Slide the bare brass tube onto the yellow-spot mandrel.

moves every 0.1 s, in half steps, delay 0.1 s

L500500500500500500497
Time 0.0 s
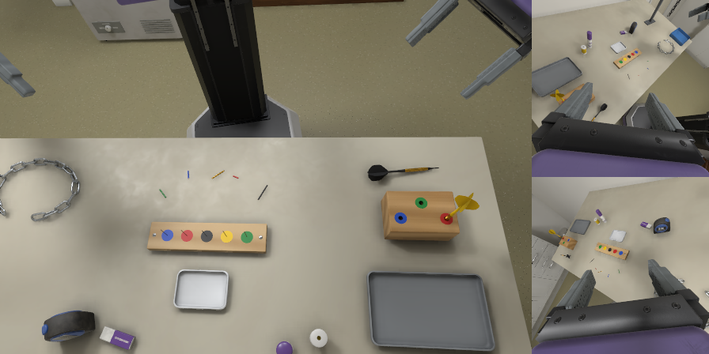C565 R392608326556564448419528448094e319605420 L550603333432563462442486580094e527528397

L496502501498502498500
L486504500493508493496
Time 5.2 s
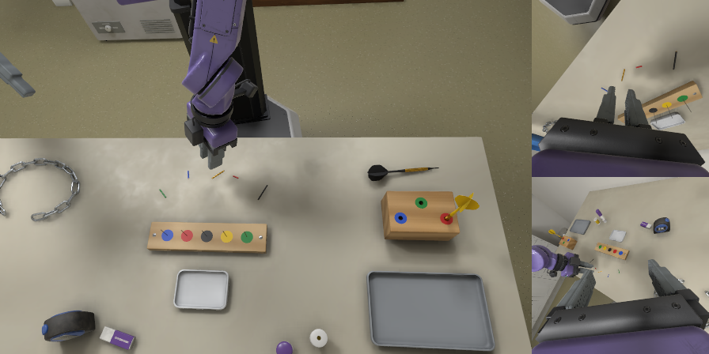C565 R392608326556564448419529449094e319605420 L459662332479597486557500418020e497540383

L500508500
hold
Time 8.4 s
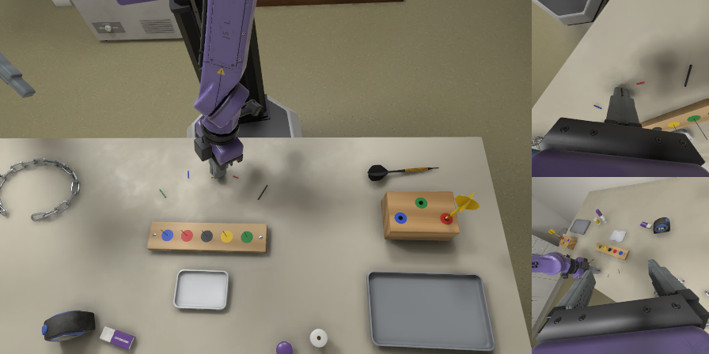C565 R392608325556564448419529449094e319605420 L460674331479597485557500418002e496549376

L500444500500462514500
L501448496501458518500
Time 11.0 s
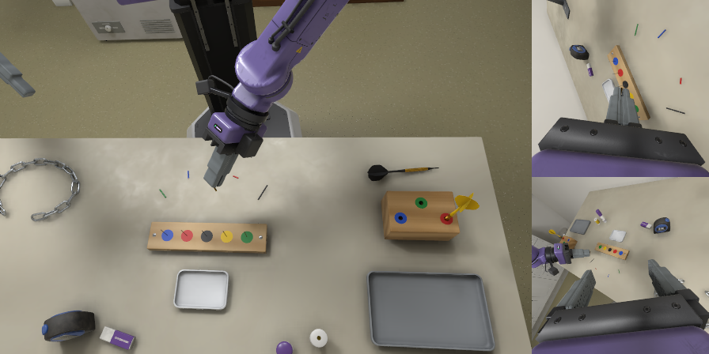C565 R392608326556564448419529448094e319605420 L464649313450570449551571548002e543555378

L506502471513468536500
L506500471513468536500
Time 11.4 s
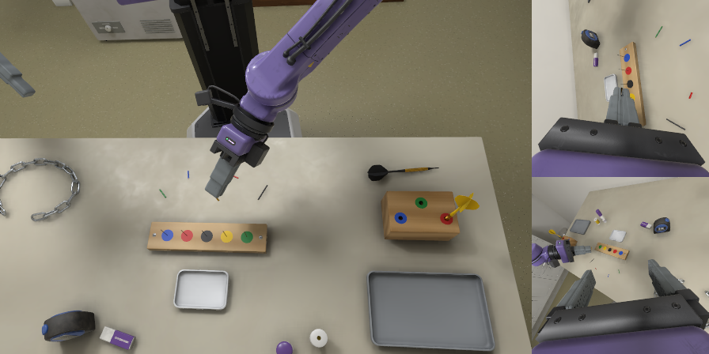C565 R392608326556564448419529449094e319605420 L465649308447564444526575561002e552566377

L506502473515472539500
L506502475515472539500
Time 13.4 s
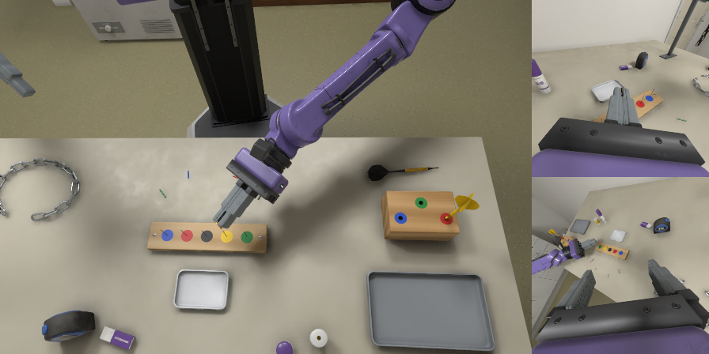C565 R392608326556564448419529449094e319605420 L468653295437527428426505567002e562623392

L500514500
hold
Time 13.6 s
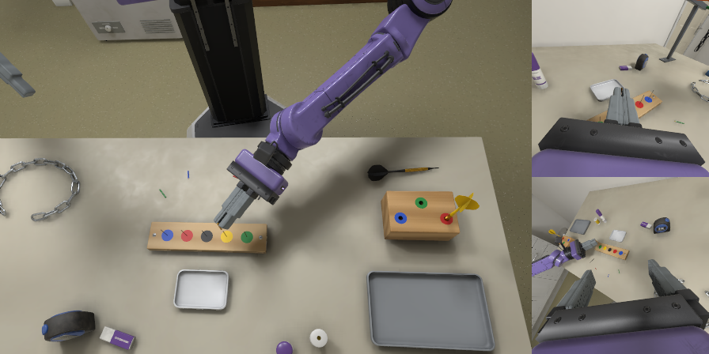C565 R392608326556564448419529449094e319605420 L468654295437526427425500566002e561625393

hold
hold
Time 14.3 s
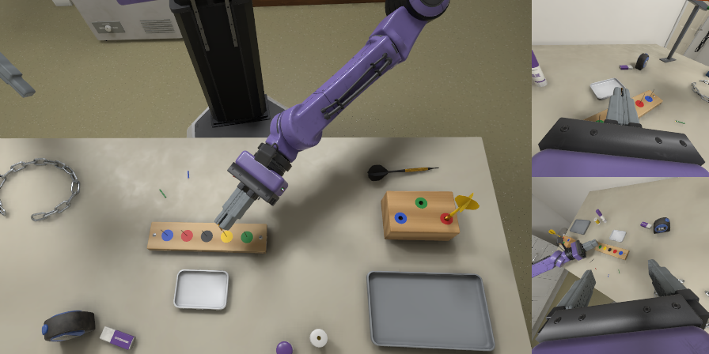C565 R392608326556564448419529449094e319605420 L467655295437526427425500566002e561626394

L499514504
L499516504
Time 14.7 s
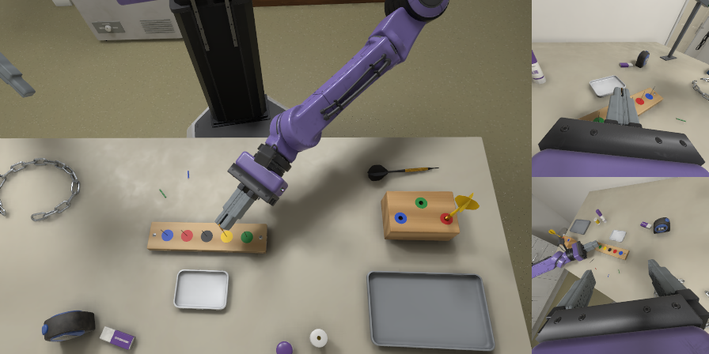C565 R392608326556564448419529449094e319605420 L467657296437527427425500566002e560626394

L500504500
hold
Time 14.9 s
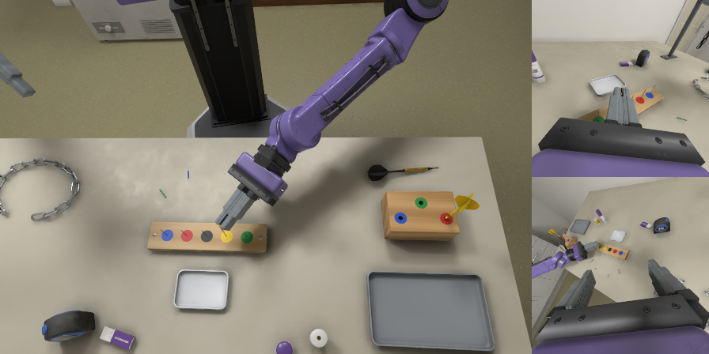C565 R392608326556564448419529449094e319605420 L467658296437527427425500566002e560627394

hold
hold
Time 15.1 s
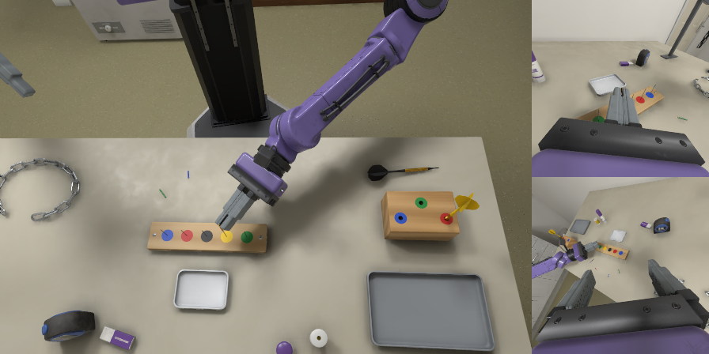C565 R392608326556564448419529449094e319605420 L467658296437527427425500566002e560627394

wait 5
L500502500
hold
L500504500
hold
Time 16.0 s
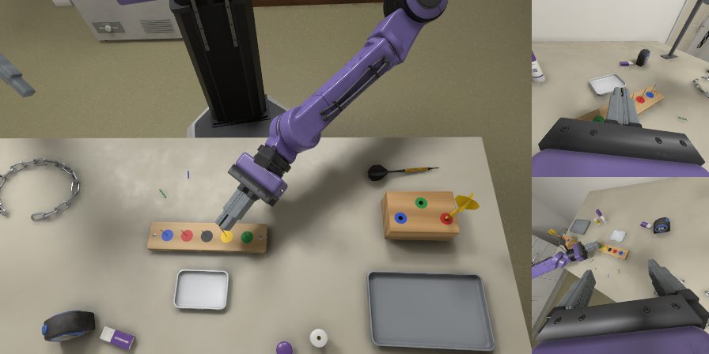C565 R392608326556564448419529449094e319605420 L467659296437527427425500566002e560627394

L502504500
L500506500
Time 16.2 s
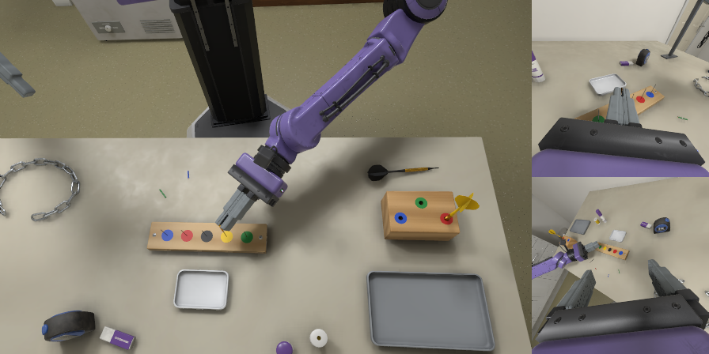C565 R392608326556564448419529449094e319605420 L467659296437527427425500566002e560627394

L500510500
L500512500
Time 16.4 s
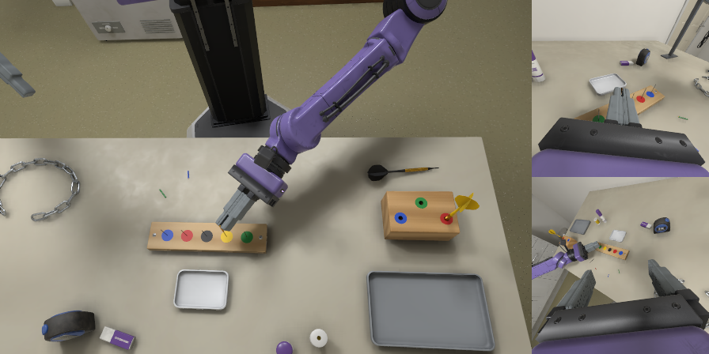C565 R392608326556564448419529449094e319605420 L467659296437527427424500566002e560628394

L500512500
L500514500
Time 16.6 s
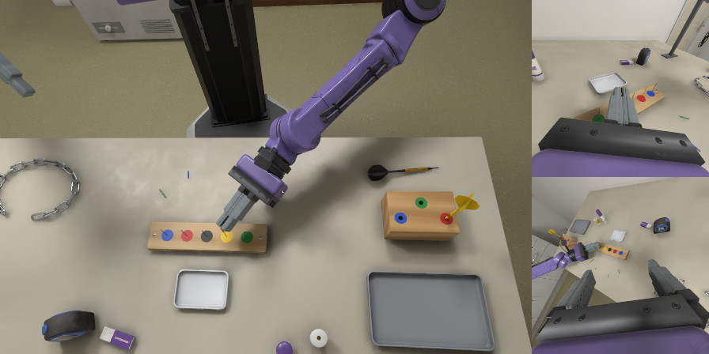C565 R392608326556564448419529449094e319605420 L467660296437527427424500566002e559628395

L500514500
L500514500
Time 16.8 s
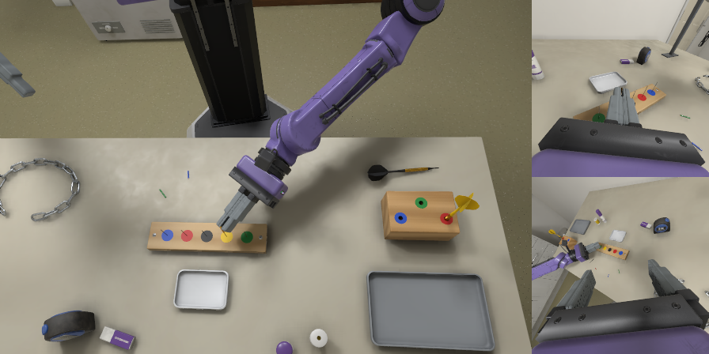C565 R392608326556564448419529449094e319605420 L467661296437527427424500566002e559629395

L500514500
L500514500
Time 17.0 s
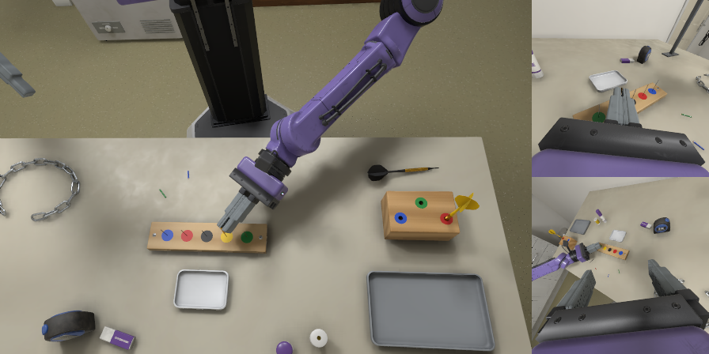C565 R392608326556564448419529449094e319605420 L467662296437527427425500566002e559630395

L500514500
L500514500
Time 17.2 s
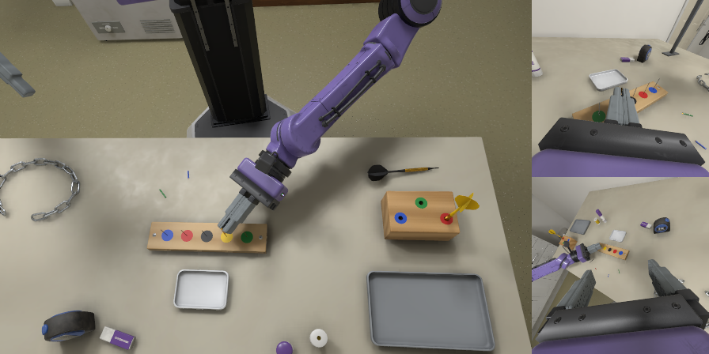C565 R392608326556564448419529449094e319605420 L467664296437527427425500566002e558630395

L500514500
L502514500
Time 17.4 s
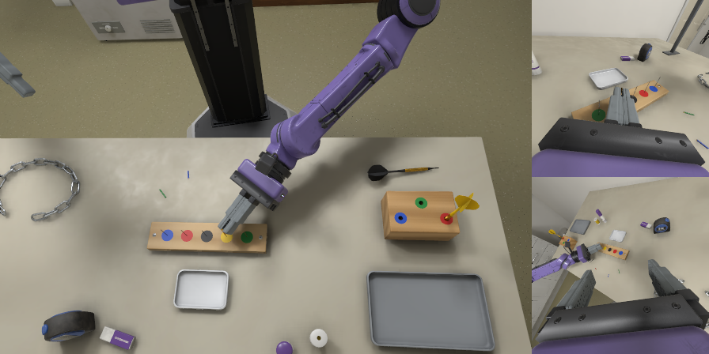C565 R392608326556564448419529449094e319605420 L467665296437527427425500566002e558631395

L502514500
L500514500
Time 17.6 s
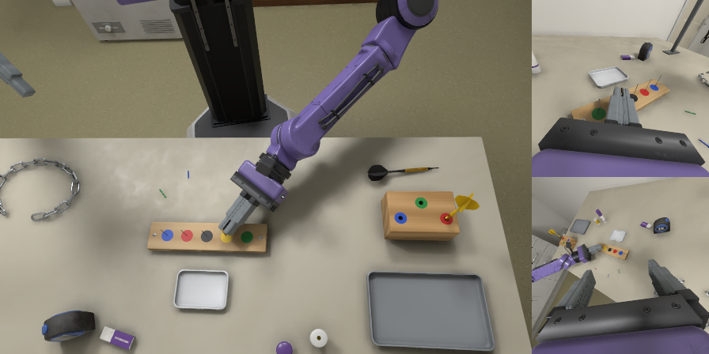C565 R392608326556564448419529449094e319605420 L467666296437527427425500566002e557632396

L500512500
L500510500
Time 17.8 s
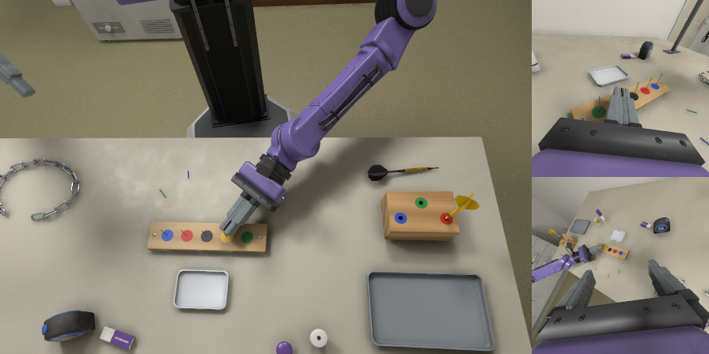C565 R392608326556564448419529449094e319605420 L467667296437527427425500566002e557632396

hold
L500506500
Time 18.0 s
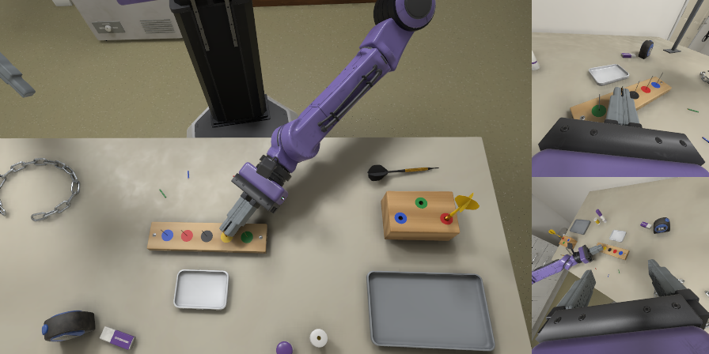C565 R392608326556564448419529449094e319605420 L467668296437527427425500566002e557633396

hold
hold
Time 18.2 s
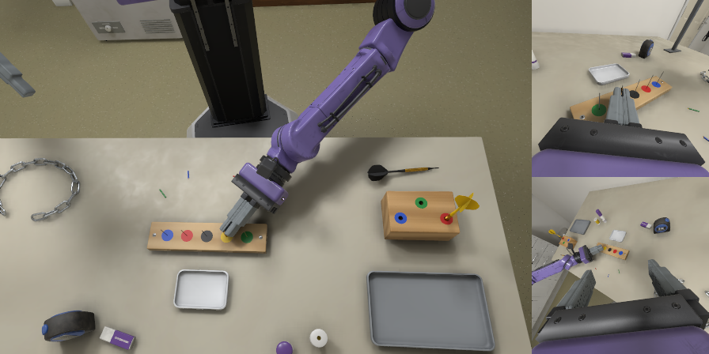C565 R392608326556564448419529449094e319605420 L467668296437527427425500566002e556633396

hold
L500502500502500500512
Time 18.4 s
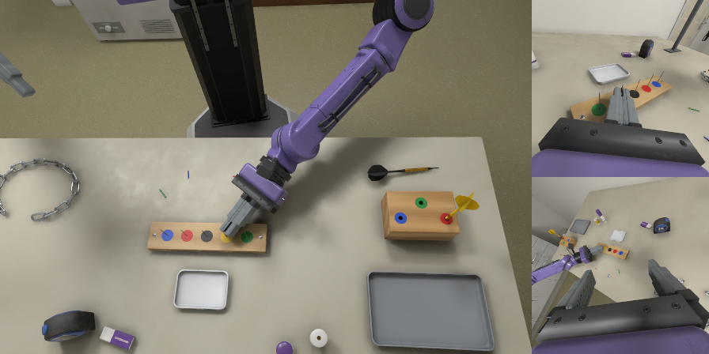C565 R392608326556564448419529449094e319605420 L467669296437527427425500566002e556633396

hold
hold
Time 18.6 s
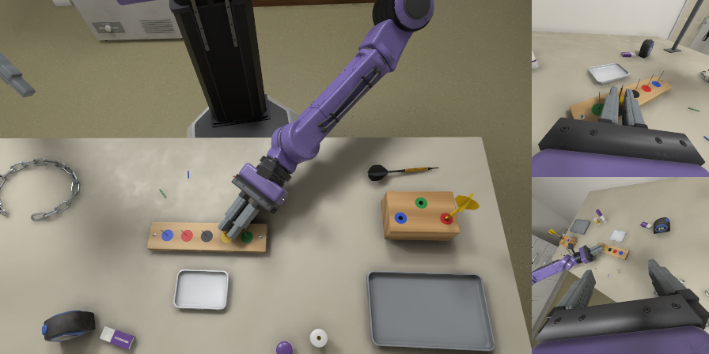C565 R392608326556564448419529449094e319605420 L467669296437527427425500566014e556633396

hold
L505496505
L510494514
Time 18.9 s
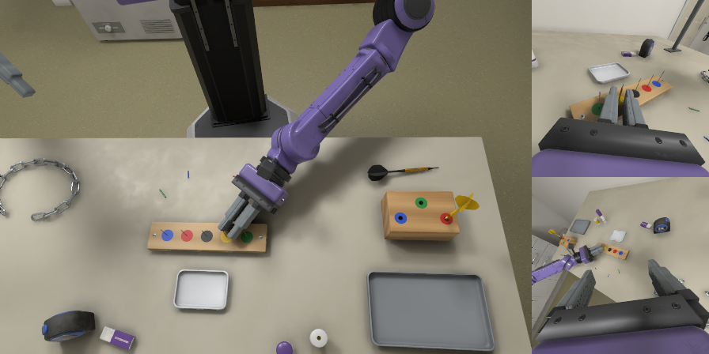C565 R392608326556564448419529449094e319605420 L467669296437528427424500566014e556633396

L521488525
L529480535
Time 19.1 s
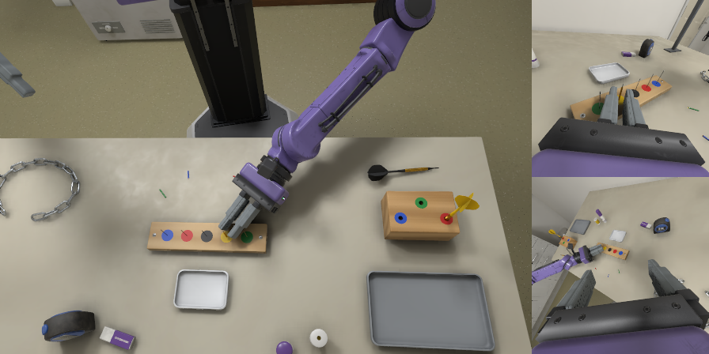C565 R392608326556564448419529449094e319605420 L468669296437528427424500566014e557633397

L540466544498500500540
L545450551498500500540
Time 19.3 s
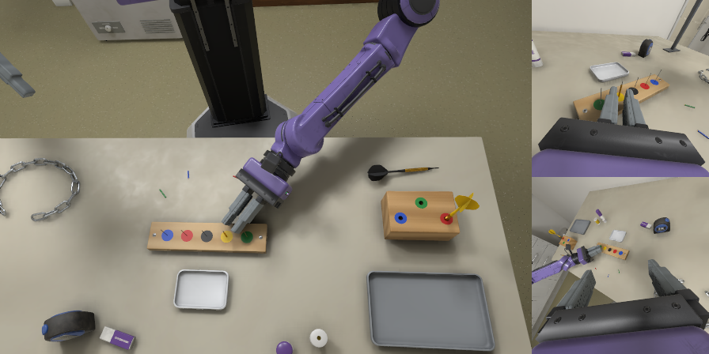C565 R392608325556564448419529449094e319605420 L470667299437528427424500566014e560632399

L547438551500500500540
L543430549500500500540
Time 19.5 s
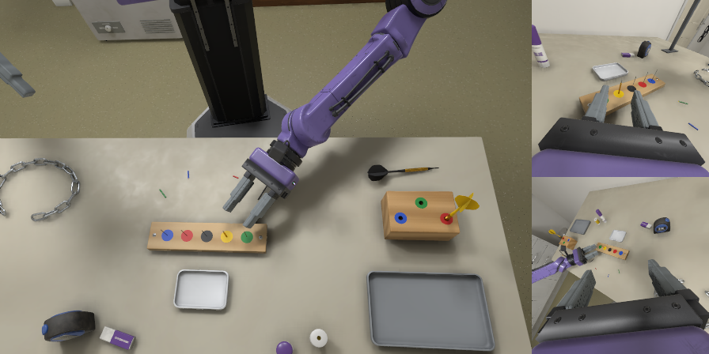C565 R392608326556564448419529448094e319605420 L474664303437527427424500565054e564630403

L536434542
L526442532
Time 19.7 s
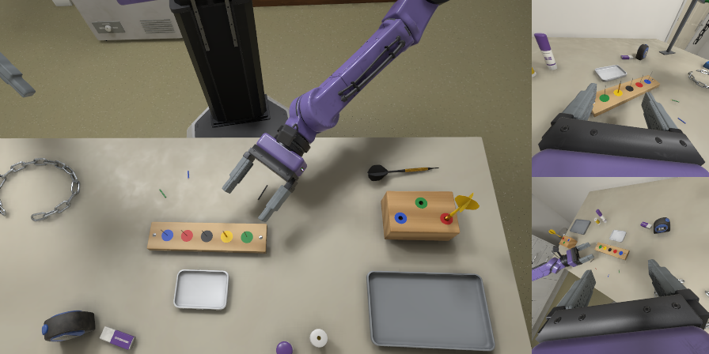C565 R392608326556564448419529448094e319605420 L478658307437528427424500565094e569625406

L517460521
L509476509
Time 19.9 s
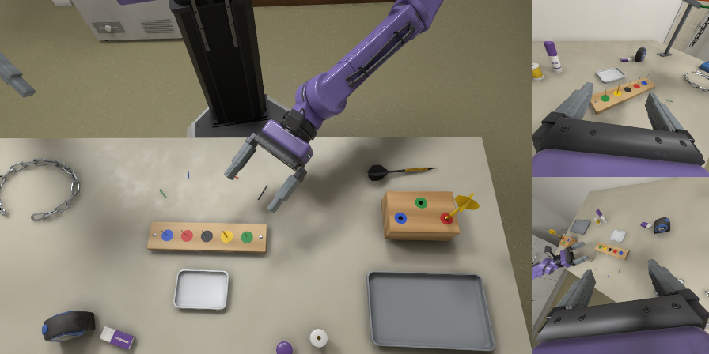C565 R392608326556564448419529448094e319605420 L480653311437528427424500565094e573621409

hold
hold
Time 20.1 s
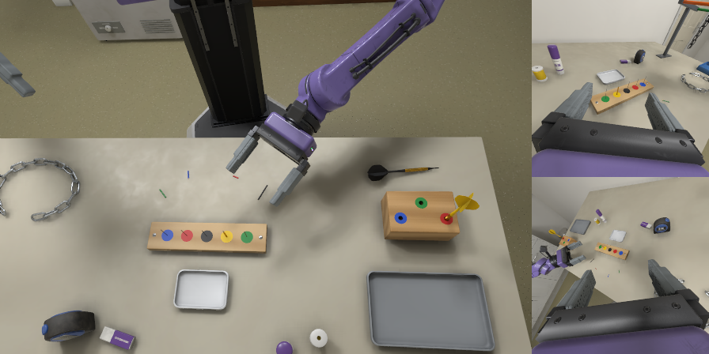C565 R392608326556564448419529448094e319605420 L481650312437527427424500565094e574619410

hold
hold
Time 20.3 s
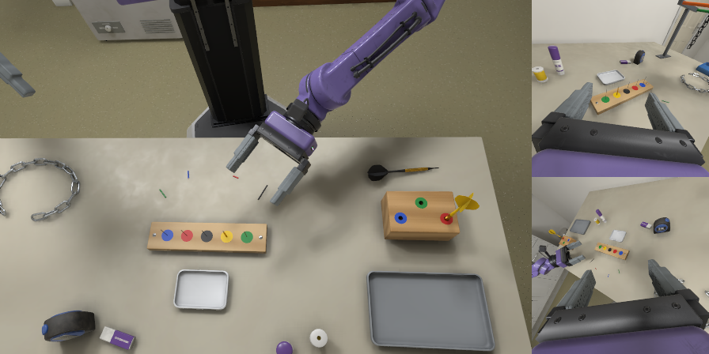C565 R392608326556564448419529449094e319605420 L481650312437527427424500565094e574619410

hold
hold
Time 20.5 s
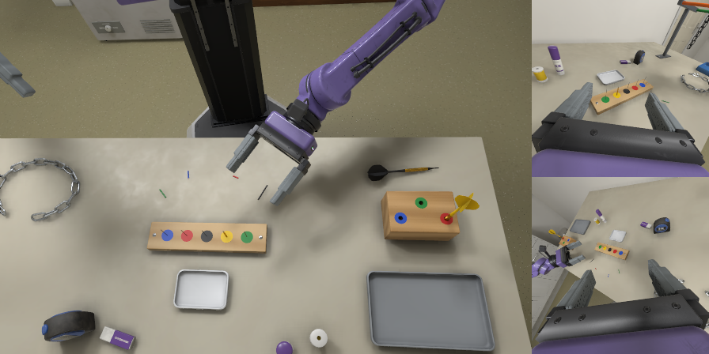C565 R392608326556564448419529449094e319605420 L481650312437527427424500565094e574619410

hold
hold
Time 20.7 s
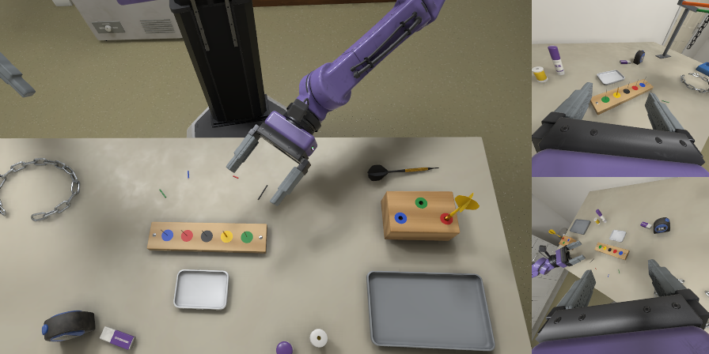C565 R392608326556564448419529449094e319605420 L481650312437527427424500565094e574619410

hold
hold
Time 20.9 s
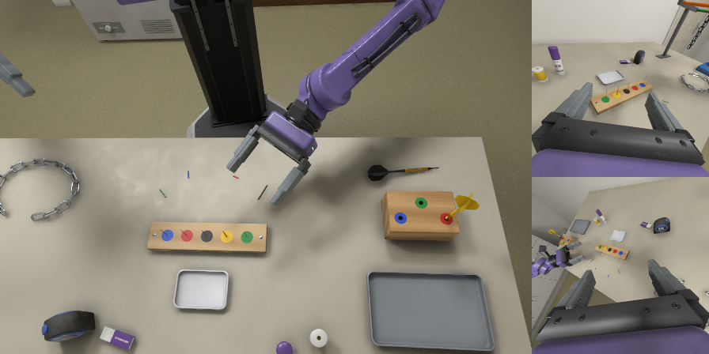C565 R392608326556564448419529449094e319605420 L481650312437527427424500565094e574619410

done
